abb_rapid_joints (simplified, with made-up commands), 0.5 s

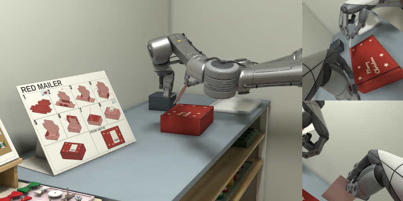R joints 64 38 -73 127 -12 -103 85, 638 -55 952, 71 -9 -70, 71 1 71, 0, tips 17 41 133, 25 55 135, 7 54 134, -11 45 64. L joints 74 50 -51 92 104 -72 -28, 680 109 916, 0 -1 -100, -12 99 -1, 6, tips 17 -35 122, 19 -67 124, 7 -47 81, -11 -44 71. Torso joints 568. Camera 222 1728 1259, 30 -93 -21, -95 -31 0
T_ROB_R: MoveAbsJ [63.7,37.9,-72.9,126.5,-12.1,-102.7,85.1], v10, fine, tool0;
T_ROB_R: g_MoveTo 0.0;
T_ROB_R: Set_thumb [17.0,41.0,133.3];
T_ROB_R: Set_index [24.9,55.5,135.1];
T_ROB_R: Set_middle [6.9,54.4,134.5];
T_ROB_R: Set_ring [-10.7,45.2,63.6];
T_ROB_L: MoveAbsJ [73.6,49.8,-51.2,92.5,104.0,-72.0,-28.2], v10, fine, tool0;
T_ROB_L: g_MoveTo 6.0;
T_ROB_L: Set_thumb [17.1,-34.5,122.0];
T_ROB_L: Set_index [18.6,-66.7,124.1];
T_ROB_L: Set_middle [6.8,-46.9,80.6];
T_ROB_L: Set_ring [-10.7,-43.8,71.3];
Set_torso [568.2];

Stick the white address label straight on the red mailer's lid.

T_ROB_R: MoveAbsJ [63.7,37.3,-73.1,126.4,-12.3,-103.1,85.0], v10, fine, tool0;
T_ROB_R: Set_thumb [17.1,44.1,132.3];
T_ROB_R: Set_index [25.2,54.2,133.8];
T_ROB_R: Set_middle [6.7,52.7,133.6];
T_ROB_R: Set_ring [-10.6,44.9,63.9];
T_ROB_L: MoveAbsJ [74.6,46.4,-51.2,88.9,104.9,-73.9,-32.9], v50, fine, tool0;
T_ROB_L: g_MoveTo 6.6;
T_ROB_L: Set_thumb [16.9,-34.6,122.1];
T_ROB_L: Set_index [18.5,-66.6,124.1];
T_ROB_L: Set_middle [6.7,-47.2,81.1];
T_ROB_L: Set_ring [-10.7,-43.8,71.4];
